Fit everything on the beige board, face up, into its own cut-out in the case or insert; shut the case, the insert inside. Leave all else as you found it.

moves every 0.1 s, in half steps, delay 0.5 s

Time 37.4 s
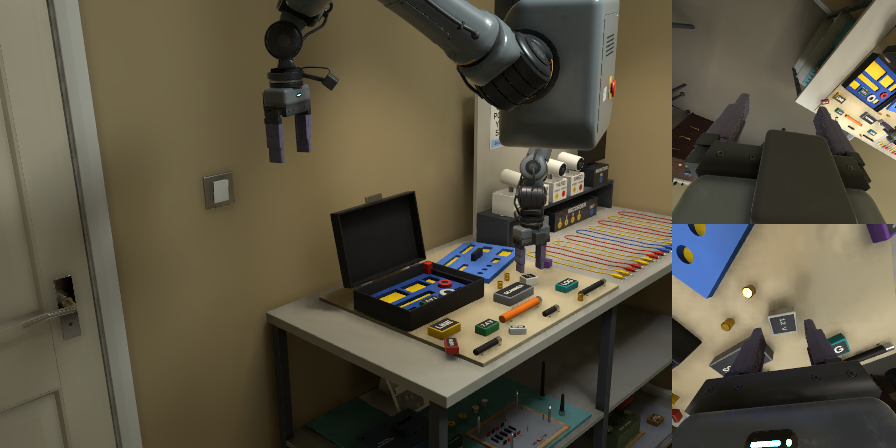C516 R633681725500600500594500535056e657540737 L475562585500600500545500589094e508475520

hold
R499500502
R499500502500500500474
R500500500
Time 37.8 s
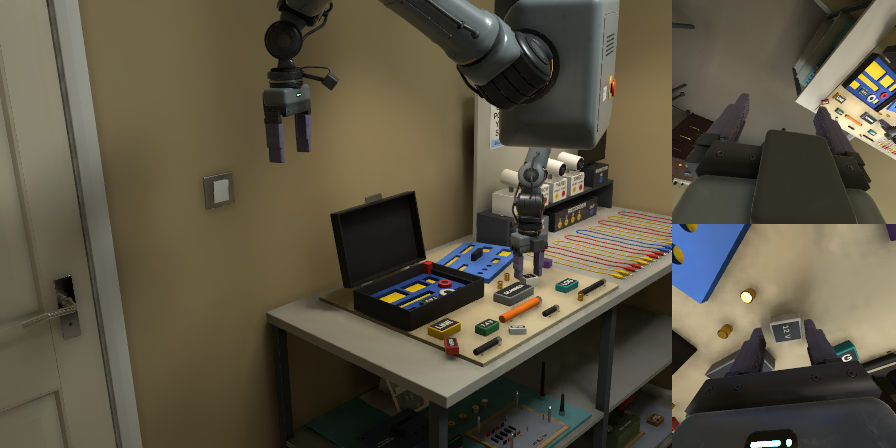C516 R631687725500600500594500535056e653545737 L475562585500600500545500589094e508475520

hold
hold
hold
hold
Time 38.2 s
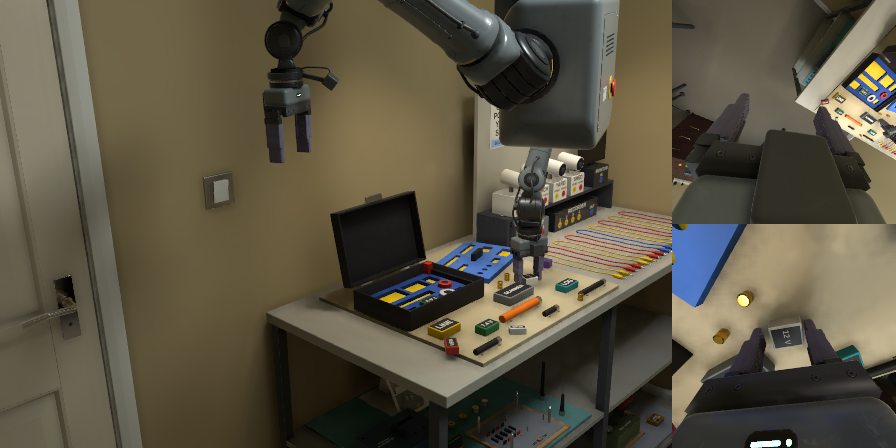C516 R632689725500600500594500535056e652547737 L475562585500600500545500589094e507475520

hold
hold
R499486502
R494470501500504500500
R470460502500516500500
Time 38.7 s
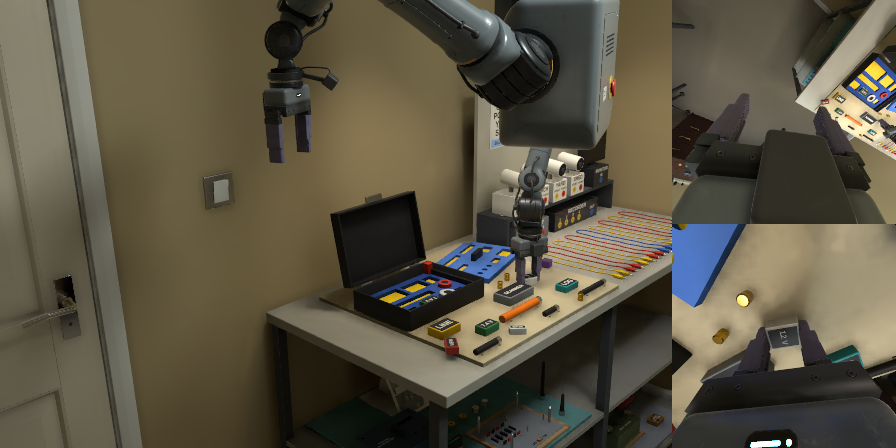C516 R632689725500600500594500535041e652547737 L475562585500600500545500589094e507475520

R445458503500528500500
R432460503498534499500
R426462504500536500500
R424464504500536500500
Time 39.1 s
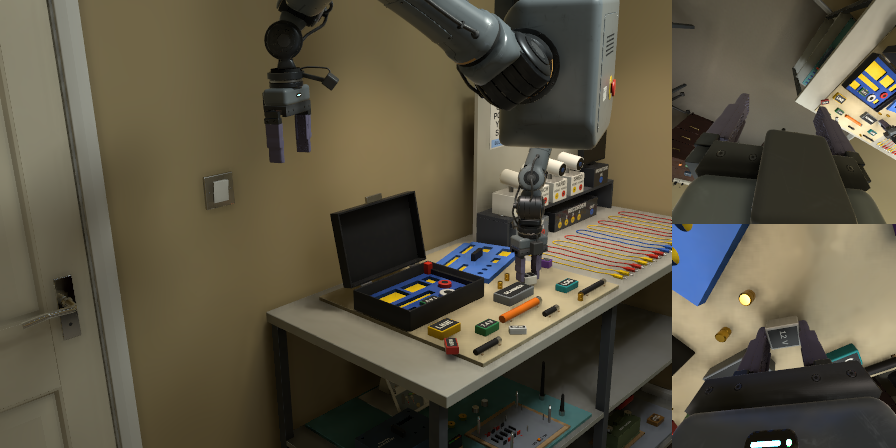C516 R631687725500600500594500535041e653546737 L475562585500600500545500589094e508475520

R422466503500536500500
R421470504500536500500
R418472505500536500500
R418476505500536500500
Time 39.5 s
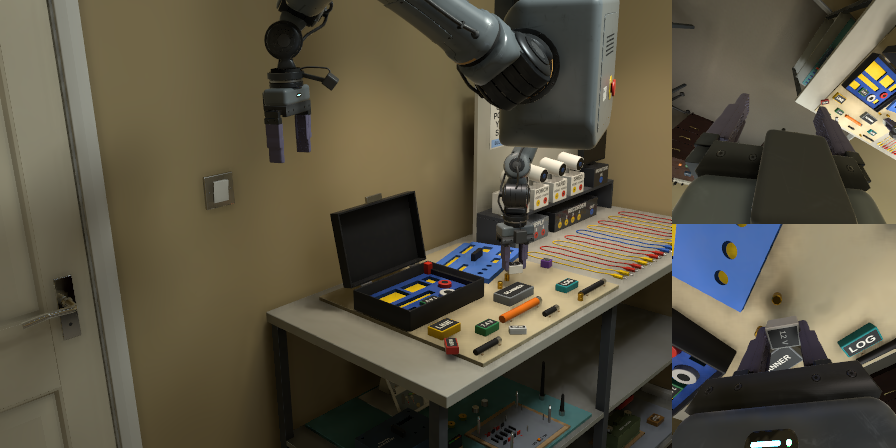C516 R619678726500600500599500514041e653542738 L475562585500600500545500589094e508475520

R416478503500536500500
R416482503500536500500
R415488505500536500500e442522503
R416498503500536500500
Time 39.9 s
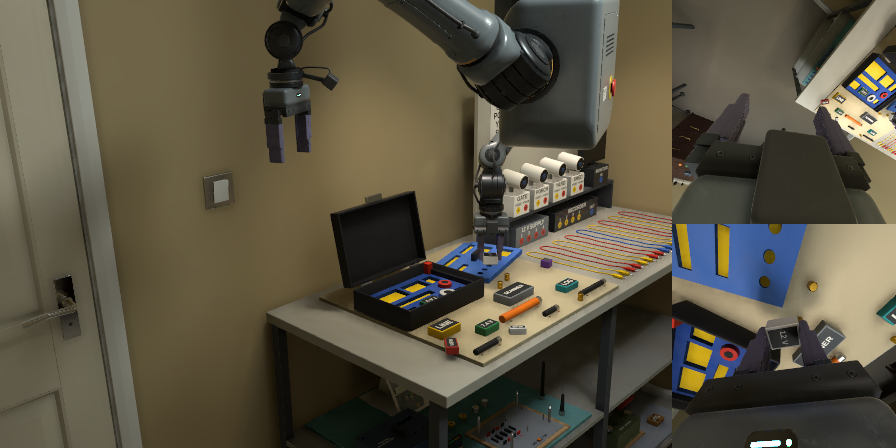C516 R602671726500600500599500486041e649542739 L475562585500600500545500589094e508475520

R416508503500536500500
R426526504500534500500
R436542504500534500500
R460552502500530500500
